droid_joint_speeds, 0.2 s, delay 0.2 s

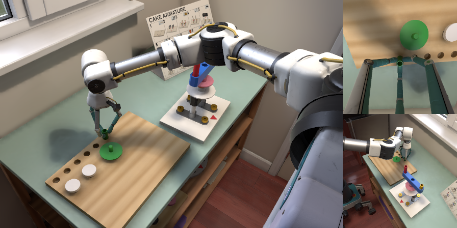R joints 77 31 -97 78 81 -74 -8, 659 -186 53, 0 0 -100, 54 84 0, 16, tips 0 -14 199, 13 7 199, -13 8 199. Torso joints 428. Base. Camera 86 277 830, 39 -62 -69, -81 -58 7

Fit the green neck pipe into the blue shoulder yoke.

[0.26, 0.41, 0.07, 0.49, 0.14, -0.23, 0.01, 0.99, 0.000, 0.000, 0.000, 0.000, 0.000, 0.000, 0.000, 0.000, 0.000, 0.000, 0.000, 0.000, 0.00]
